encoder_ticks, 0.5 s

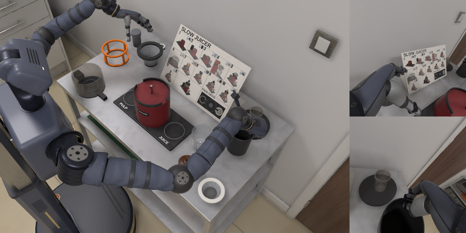R joints 70 39 -57 60 46 -65 49, 744 -369 126, 9 14 -99, 88 -47 1, 0, tips 15 41 123, 24 51 126, 6 52 125, -10 41 57, -22 41 52. L joints 61 58 -36 95 88 -68 42, 598 257 290, 0 -64 -77, -100 0 0, 96, tips 15 12 123, 21 -106 124, 4 -106 125, -13 -107 122, -28 -104 102. Torso joints 636. Base. Camera 34 -786 1245, 35 48 -80, 81 -59 1
2844,2493,1397,2732,2571,1303,2608,0,15,41,123,24,51,126,6,52,125,-10,41,57,-22,41,52,2747,2708,1635,3134,3046,1274,2522,96,15,12,123,21,-106,124,4,-106,125,-13,-107,122,-28,-104,102,636,0,0,2048

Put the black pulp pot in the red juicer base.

2989,2390,1391,2611,2615,1240,2508,0,23,86,90,16,25,110,4,29,109,-10,44,56,-21,41,52,2747,2708,1635,3134,3046,1274,2522,96,15,12,123,21,-106,124,4,-106,125,-13,-107,122,-28,-104,102,636,0,0,2048
